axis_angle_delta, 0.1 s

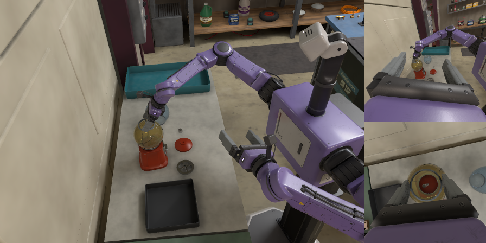R 627 -401 269, 51 -14 -85, -27 -96 -1, 80. L 413 78 558, 7 -99 -7, -92 -4 -38, 94. Base. Camera 735 632 1222, -19 -70 -69, -95 32 -6

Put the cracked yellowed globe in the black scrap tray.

right position: 0.0 0.0 2.3; rotation: 0.56 -0.83 0.07 0.1; gripper: 7.5
left position: 0.0 0.0 0.0
base: 0.0 0.0 0.0
